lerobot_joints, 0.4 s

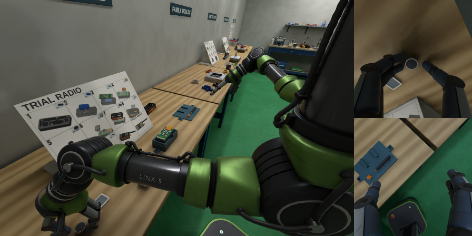R joints 36 -11 117 45 -90 73, 452 -378 154, 43 -18 -88, -39 -92 0, 126, tips 0 -75 146, 12 74 147, -12 74 147. L joints 30 -11 99 -24 -55 -140, 381 433 21, 0 0 -100, 48 88 0, 36, tips 0 27 146, 12 -26 147, -12 -26 147. Torso joints 779. Base. Camera 83 425 478, 56 -64 -52, -73 -68 6
{"right_j1.pos": 36.4, "right_j2.pos": -10.8, "right_j3.pos": 116.5, "right_j4.pos": 45.2, "right_j5.pos": -89.5, "right_j6.pos": 72.6, "right_grip.pos": 100, "right_thumb_x.pos": 0.0, "right_thumb_y.pos": -74.9, "right_thumb_z.pos": 145.6, "right_index_x.pos": 11.5, "right_index_y.pos": 73.7, "right_index_z.pos": 146.7, "right_middle_x.pos": -11.5, "right_middle_y.pos": 73.7, "right_middle_z.pos": 146.7, "left_j1.pos": 29.6, "left_j2.pos": -11.0, "left_j3.pos": 98.9, "left_j4.pos": -24.0, "left_j5.pos": -54.7, "left_j6.pos": -140.3, "left_grip.pos": 28, "left_thumb_x.pos": 0.0, "left_thumb_y.pos": 26.9, "left_thumb_z.pos": 145.6, "left_index_x.pos": 11.5, "left_index_y.pos": -25.8, "left_index_z.pos": 146.9, "left_middle_x.pos": -11.5, "left_middle_y.pos": -25.7, "left_middle_z.pos": 147.2, "t1.pos": 778.7, "forward.pos": 0.0, "left.pos": 0.0, "turn_left.pos": 0.0}

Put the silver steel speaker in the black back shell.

{"right_j1.pos": 36.4, "right_j2.pos": -10.8, "right_j3.pos": 116.5, "right_j4.pos": 45.2, "right_j5.pos": -89.5, "right_j6.pos": 72.6, "right_grip.pos": 100, "right_thumb_x.pos": 0.0, "right_thumb_y.pos": -74.8, "right_thumb_z.pos": 145.6, "right_index_x.pos": 11.5, "right_index_y.pos": 73.6, "right_index_z.pos": 146.8, "right_middle_x.pos": -11.5, "right_middle_y.pos": 73.6, "right_middle_z.pos": 146.8, "left_j1.pos": 29.6, "left_j2.pos": -11.1, "left_j3.pos": 98.9, "left_j4.pos": -24.1, "left_j5.pos": -54.7, "left_j6.pos": -140.3, "left_grip.pos": 16, "left_thumb_x.pos": 0.0, "left_thumb_y.pos": 19.1, "left_thumb_z.pos": 145.6, "left_index_x.pos": 11.5, "left_index_y.pos": -16.6, "left_index_z.pos": 147.0, "left_middle_x.pos": -11.5, "left_middle_y.pos": -15.0, "left_middle_z.pos": 147.2, "t1.pos": 778.7, "forward.pos": -0.1, "left.pos": 0.1, "turn_left.pos": 0.0}
